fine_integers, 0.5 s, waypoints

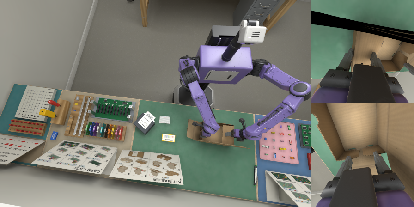R 499 -97 84, 0 1 -100, 99 -11 0, 67. L 516 106 74, -2 -21 -98, -9 -97 21, 55. Base. Camera 660 -410 1243, -29 -3 -96, -6 100 -2
49948,-9714,8403,-23339,-20962,-147,6738,51608,10607,7436,29242,-1344,-123,5528,0,0,0

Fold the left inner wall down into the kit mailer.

49899,-9788,7636,-23281,-21071,14,6792,51838,12013,3266,32009,-1516,86,3148,-3,0,-5
